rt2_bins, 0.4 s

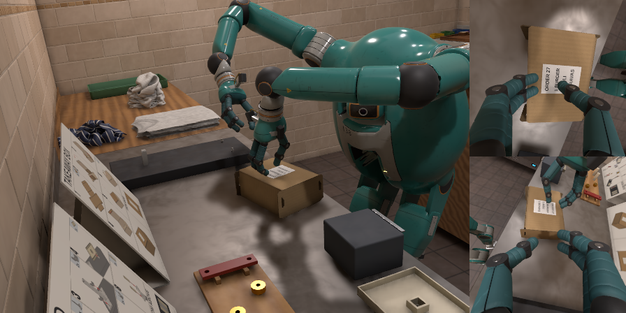R 447 -166 172, 19 73 -66, 96 0 28, 30, tips 0 -24 146, 12 23 147, -12 23 147. L 498 -1 109, -11 -25 -96, -99 -1 11, 30, tips 0 24 146, 12 -23 146, -12 -23 146. Base. Camera 1151 813 542, -52 -77 -36, -81 59 -10

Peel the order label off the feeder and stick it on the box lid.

0 133 116 133 128 128 128 195 128 128 128 128 128 128 128 128 128 111 125 119 174 113 122 194 128 128 128 128 128 128 128 128 128 128 128 128
